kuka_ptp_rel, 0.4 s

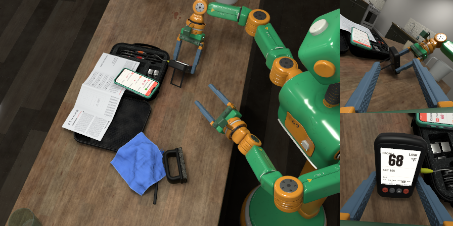R joints 94 107 -86 67 -61 86 -74, 275 -479 945, 48 31 -82, 55 -84 1, 69. L joints 92 -1 -108 99 -42 -22 -7, 302 -267 1039, 10 -99 -6, -77 -12 62, 61. Torso joints 756. Camera 672 398 2124, -19 -51 -84, -90 44 -7

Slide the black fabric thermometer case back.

R: PTP_REL {A1 -0.09, A2 1.15, A3 -0.90, A4 1.95, A5 0.44, A6 -1.14, A7 0.27}
R: GRIP(59.3)
L: PTP_REL {A1 -0.02, A2 -0.04, A3 0.01, A4 -0.08, A5 -0.01, A6 0.04, A7 0.02}
